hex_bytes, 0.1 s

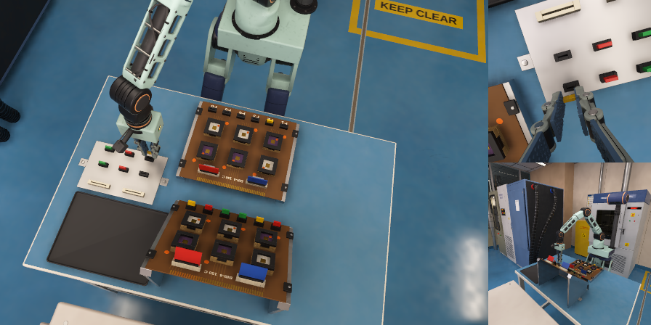R -194 1012 470, 0 100 -1, -98 0 22, 18. Base. Camera 1918, 7 91 40, 100 -7 0

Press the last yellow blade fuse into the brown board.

70E75D7BC800800800EF1800800800
